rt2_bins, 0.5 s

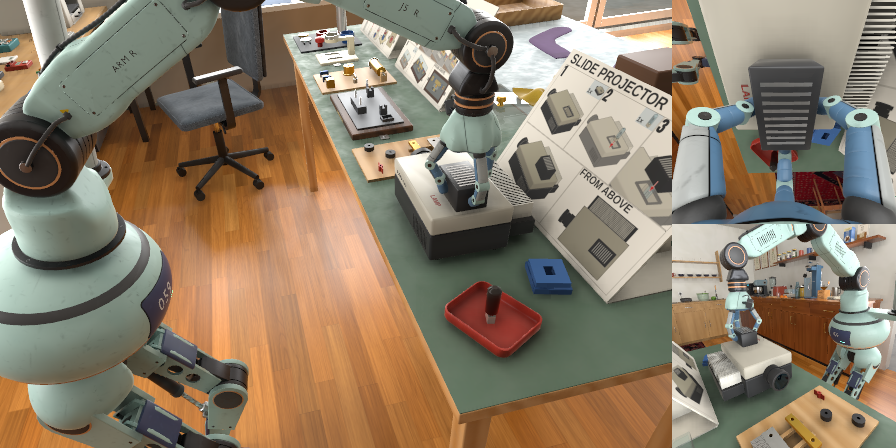R 607 49 126, 1 1 -100, 92 -39 0, 55, tips 0 -36 145, 32 21 146, -27 17 144. Base. Camera 375 -654 597, 0 80 -59, 100 -6 -7

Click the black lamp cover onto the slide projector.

0 128 128 127 128 128 129 142 128 102 137 158 148 142 100 145 142 128 128 128
